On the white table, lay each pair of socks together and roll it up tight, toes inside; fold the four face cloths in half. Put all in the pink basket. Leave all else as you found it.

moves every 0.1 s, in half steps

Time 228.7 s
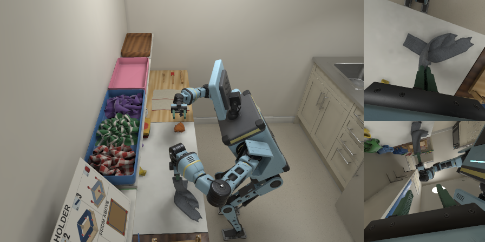C538 R498767600505499400600501505060e554779705 L496798500500600500510500401004e544751440

L491524486
L495526493499504502500
L497526501499506502500
L500526509500508500500
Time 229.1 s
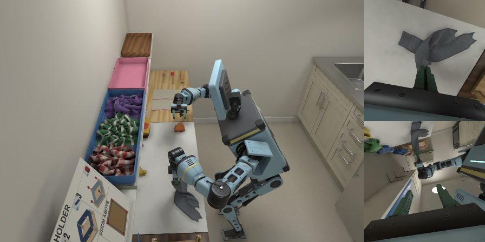C538 R498767600505500400600501505060e554779705 L494804498500600499507499400004e544754439

L500524516497506501500e486498509
L503522520493506501500
L504518522489506499500
L504518522489506499500
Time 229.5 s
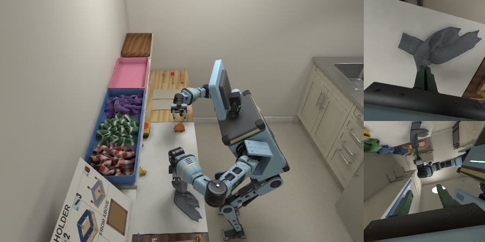C538 R498767600505499400600501505060e554779705 L495809502500600495502495400004e540754443

L503516524488506501500
L503516524488506501500
L503518524488506501500
L504520522488504501500
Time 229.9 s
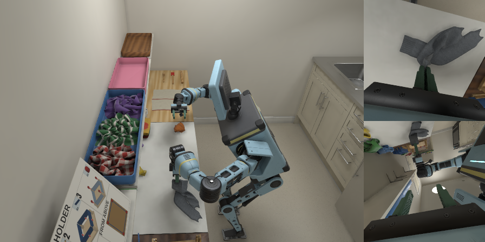C538 R498767600505500400600501505060e554779705 L495812507500599486498486401004e535754448

L505520521488504501500
L505520521488506501500
L505520521488506501500
L503522520488504501500
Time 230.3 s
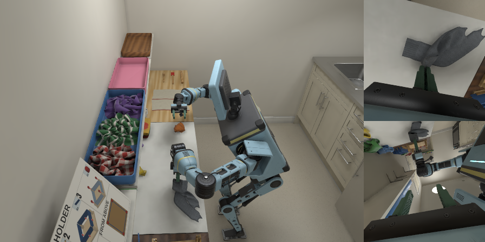C538 R498767600505500400600501505060e554779705 L496817512499597477494477403004e529755455

L503522520488504501500
L505522521488504501500
L506522519490504502500
L504522518488504501500
